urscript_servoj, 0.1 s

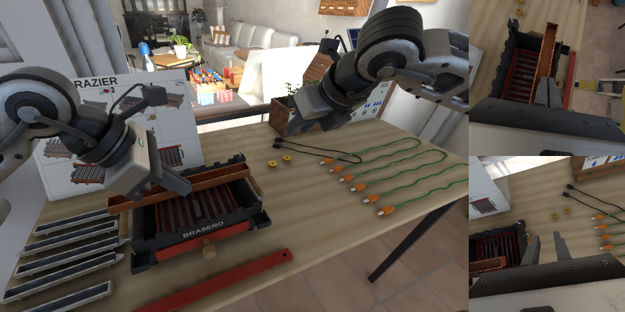R joints 88 79 -65 132 -103 86 53, 413 -300 209, 57 -1 -82, -2 -100 0, 28. L joints 69 22 -55 111 -95 86 -9, 379 -44 169, 0 -57 -82, -100 1 -1, 2. Torso joints 353. Base. Head -22 37. Camera 120 -33 420, 74 -30 -61, -38 -92 0
servoj([1.5310, 1.3865, -1.1347, 2.3115, -1.7974, 1.5089, 0.9240]) # right
rq_move(191) # right
servoj([1.2038, 0.3791, -0.9665, 1.9404, -1.6639, 1.5075, -0.1515]) # left
rq_move(250) # left
set_torso([0.353])
set_base([0.000, 0.000, 0.0000])
set_head([-0.3927, 0.6501])

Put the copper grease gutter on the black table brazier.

servoj([1.5321, 1.3860, -1.1339, 2.3110, -1.7965, 1.5100, 0.9237]) # right
servoj([1.1383, 0.3766, -1.0162, 2.0865, -1.7455, 1.4780, -0.0349]) # left
rq_move(255) # left
set_base([0.000, 0.000, 0.0001])
